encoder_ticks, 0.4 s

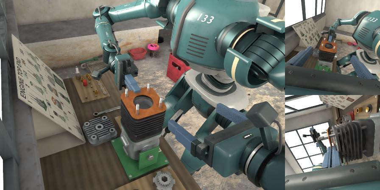R joints 61 47 -87 125 -31 11 4, 324 55 963, 0 100 -8, 0 -8 -100, 1. L joints 133 104 -123 111 -22 84 -76, 311 304 1072, 1 -97 -26, -100 -1 0, 110. Torso joints 340. Base. Camera 563 511 1366, -39 -67 -63, -89 45 6
2746,2582,1053,3475,1695,2175,2090,1,3564,3227,644,3309,1793,3000,1180,110,340,0,0,2048

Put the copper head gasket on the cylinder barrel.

2771,2583,1032,3476,1691,2172,2104,0,3565,3227,644,3309,1792,3001,1180,110,340,0,0,2048
